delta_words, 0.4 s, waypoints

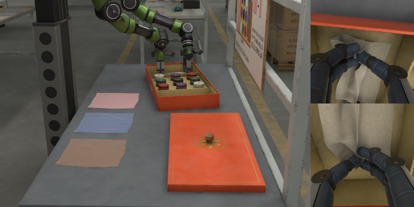R 13 645 2263, -1 100 4, 12 4 -99, 0, tips 0 -9 145, 12 1 147, -12 1 146. L 170 645 2283, -1 100 4, 12 5 -99, 0, tips 0 -1 142, 12 -12 145, -12 -11 145. Base. Camera 1480, -1 34 94, 100 2 0

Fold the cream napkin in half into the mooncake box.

R right 2 down 2 near 13 tipnear 7 tipright 1t500526485i500480489m500481490 L right 2 down 2 near 13 tipnear 7 tipright 1t500482488i500517493m500515493 B500499500
